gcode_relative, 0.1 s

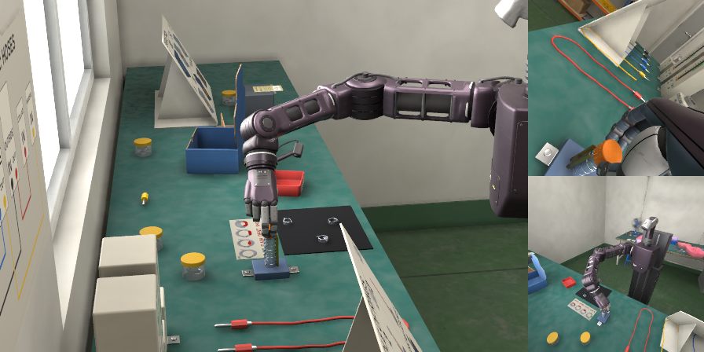R 552 59 99, 0 0 -100, -17 99 0, 18, tips 13 23 104, 19 55 105, 4 53 105, -8 36 47, -18 35 43. Base. Camera 332 1583 819, 14 -92 -37, -99 -14 -2

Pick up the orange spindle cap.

G91 G1 X0.0 Y0.1 Z-0.6 A0.0 B0.0 C0.0 S3.5
M100 (thumb) -0.1 4.1 -2.1
M100 (index) 0.1 -2.0 -0.6
M100 (middle) 0.0 -2.4 -1.4
